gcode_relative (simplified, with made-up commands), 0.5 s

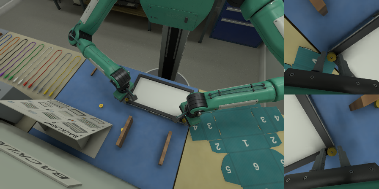R 481 -118 815, 0 1 -100, 96 -29 0, 31. L 482 223 815, 0 -1 -100, -75 -66 1, 32. Base. Camera 793 131 1549, -44 -21 -87, -38 93 -3

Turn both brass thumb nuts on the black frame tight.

T1 G91 G1 X1.0 Y0.7 Z0.7 A-0.1 B0.0 C11.4 S31.3
T2 G91 G1 X-0.2 Y0.2 Z-0.3 A0.0 B0.0 C11.4 S31.6
